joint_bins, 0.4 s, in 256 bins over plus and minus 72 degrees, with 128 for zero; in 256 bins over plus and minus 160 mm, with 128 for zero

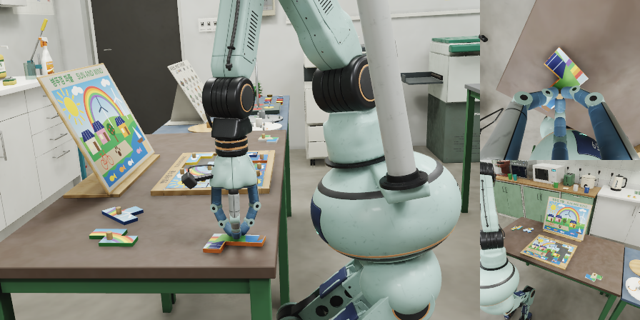R joints -48 17 134 -20 23 152, 201 261 28, 0 0 -100, 8 -100 0, 6, tips 0 -12 146, 9 5 146, -10 6 146. Torso joints 195. Base. Camera 96 1158 402, 10 -96 -26, -99 -9 -6

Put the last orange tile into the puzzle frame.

128 118 128 135 137 120 0 128 128 128 128 128 128 128 128 128 128 128 128 128
